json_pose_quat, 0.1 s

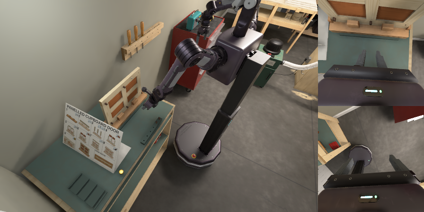R 430 -276 330, 0 0 -100, 0 -100 0, 110. L 299 513 173, 49 13 -86, 25 -97 0, 30. Base. Camera -257 997 1050, 43 -48 -76, -71 -70 5
{"right": {"position": [0.430, -0.276, 0.330], "rotation": [0.000, 1.000, 0.000, -0.001], "gripper": 0.110}, "left": {"position": [0.299, 0.513, 0.173], "rotation": [0.035, -0.956, -0.122, -0.263], "gripper": 0.030}, "base": [0.000, 0.000, 0.000]}

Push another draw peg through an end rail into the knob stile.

{"left": {"position": [0.278, 0.506, 0.156], "rotation": [0.023, -0.974, -0.125, -0.187]}}
